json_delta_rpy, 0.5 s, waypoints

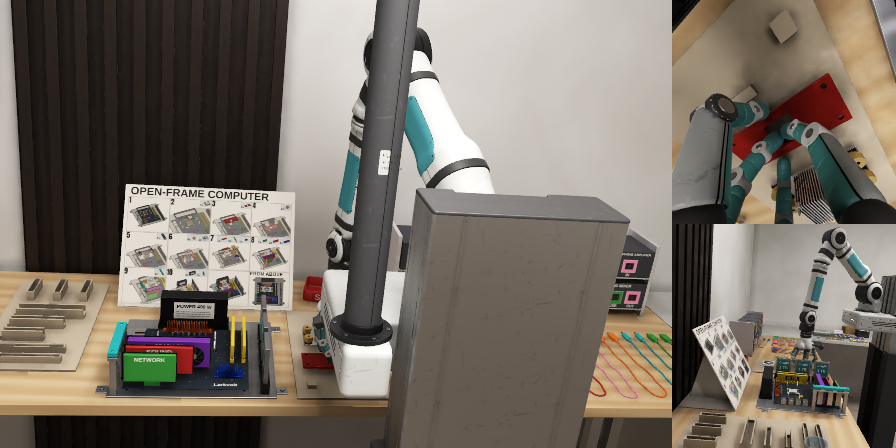R 398 137 29, 0 0 -100, 100 1 0, 67, tips 0 -39 147, 8 -3 147, 25 35 146, -25 35 147, -8 -2 147. Base. Camera -950 377 805, 93 -15 -33, -12 -99 9

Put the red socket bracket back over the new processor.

{"arm": {"position": {"x": -0.1, "y": -0.1, "z": 0.2}, "rotation": {"roll": 0.3, "pitch": 0.0, "yaw": -0.5}, "grip": 0.23, "thumb": {"thumb_x": 0.0, "thumb_y": 21.3, "thumb_z": -3.5}, "index": {"index_x": 0.1, "index_y": 0.6, "index_z": -0.9}, "middle": {"middle_x": -8.7, "middle_y": -14.1, "middle_z": -2.1}, "ring": {"ring_x": 9.7, "ring_y": -14.6, "ring_z": -2.5}, "little": {"little_x": -0.2, "little_y": -0.5, "little_z": -0.9}}, "base": {"forward": 0.1, "left": 0.3, "turn_left": 0.0}}
